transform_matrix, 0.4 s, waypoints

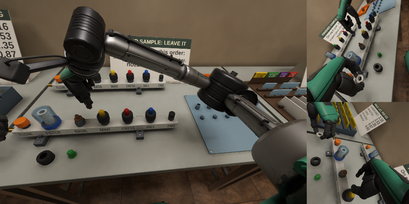R 454 72 151, -1 -1 -100, 82 57 -1, 13, tips 15 27 124, 15 66 126, 7 43 74, -10 40 66, -22 39 59. L 416 296 116, 0 -1 -100, -54 84 -1, 18, tips 15 -29 124, 24 -63 125, 6 -62 125, -10 -42 57, -22 -41 52. Base. Head -19 36. Camera 150 -28 407, 67 -26 -69, -32 -95 5
right matrix: -0.570 0.821 -0.009 0.454 0.821 0.570 -0.008 0.072 -0.001 -0.011 -1.000 0.151; gripper: 0.013; thumb: 0.015 0.027 0.124; index: 0.015 0.066 0.126; middle: 0.007 0.043 0.074; ring: -0.010 0.040 0.066; little: -0.022 0.039 0.059
left matrix: -0.843 -0.537 -0.004 0.416 -0.537 0.843 -0.012 0.296 0.010 -0.007 -1.000 0.116; gripper: 0.018; thumb: 0.015 -0.029 0.124; index: 0.024 -0.063 0.125; middle: 0.006 -0.062 0.125; ring: -0.010 -0.042 0.057; little: -0.022 -0.041 0.052
base: 0.000 0.000 0.000
head: -0.330 0.620

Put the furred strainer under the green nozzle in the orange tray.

right matrix: -0.572 0.820 -0.004 0.466 0.820 0.572 0.002 0.115 0.003 -0.002 -1.000 0.127; middle: 0.007 0.044 0.074; little: -0.022 0.040 0.059
left matrix: -0.843 -0.537 -0.004 0.415 -0.537 0.843 -0.013 0.296 0.010 -0.009 -1.000 0.116; gripper: 0.003; thumb: 0.015 -0.035 0.122; index: 0.023 -0.060 0.124; middle: 0.006 -0.060 0.124; ring: -0.011 -0.042 0.057; little: -0.021 -0.041 0.052
